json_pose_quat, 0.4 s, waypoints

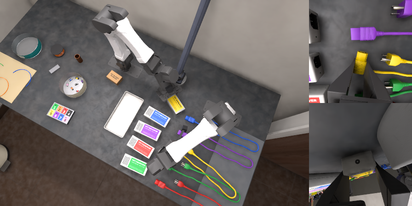R 111 16 20, 27 62 -74, -85 52 13, 60. L 324 150 20, -19 5 -98, 22 98 1, 25. Camera 431 87 962, -25 -13 -96, -46 89 0
{"right": {"position": [0.111, 0.016, 0.020], "rotation": [0.282, -0.437, 0.824, 0.227], "gripper": 0.060}, "left": {"position": [0.324, 0.150, 0.020], "rotation": [0.096, -0.111, -0.989, -0.016], "gripper": 0.025}}

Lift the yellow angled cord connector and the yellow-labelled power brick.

{"right": {"position": [0.116, 0.010, 0.045], "rotation": [0.285, -0.440, 0.826, 0.206], "gripper": 0.049}, "left": {"position": [0.325, 0.146, 0.048], "rotation": [0.083, -0.100, -0.991, 0.006], "gripper": 0.015}}
